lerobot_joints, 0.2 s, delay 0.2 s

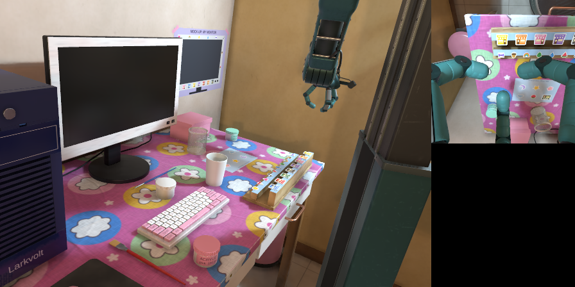R joints 94 29 77 -28 -78 -135, -9 -502 252, 0 0 -100, 77 64 0, 40, tips 0 -28 137, 24 14 136, -24 14 136. Torso joints 837. Base. Camera 188 798 548, 14 -92 -36, -98 -19 11
{"j1.pos": 94.4, "j2.pos": 29.2, "j3.pos": 77.4, "j4.pos": -28.0, "j5.pos": -77.9, "j6.pos": -135.1, "grip.pos": 27, "thumb_x.pos": 0.0, "thumb_y.pos": -28.2, "thumb_z.pos": 136.7, "index_x.pos": 24.4, "index_y.pos": 14.1, "index_z.pos": 136.3, "middle_x.pos": -24.4, "middle_y.pos": 14.1, "middle_z.pos": 136.3, "t1.pos": 837.3, "forward.pos": 0.0, "left.pos": 0.0, "turn_left.pos": 0.0}

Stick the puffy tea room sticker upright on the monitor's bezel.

{"j1.pos": 94.3, "j2.pos": 29.2, "j3.pos": 77.5, "j4.pos": -28.1, "j5.pos": -77.9, "j6.pos": -135.0, "grip.pos": 27, "thumb_x.pos": 0.0, "thumb_y.pos": -28.1, "thumb_z.pos": 136.3, "index_x.pos": 24.4, "index_y.pos": 14.0, "index_z.pos": 136.7, "middle_x.pos": -24.4, "middle_y.pos": 14.0, "middle_z.pos": 136.7, "t1.pos": 795.5, "forward.pos": -0.3, "left.pos": 0.0, "turn_left.pos": 0.0}
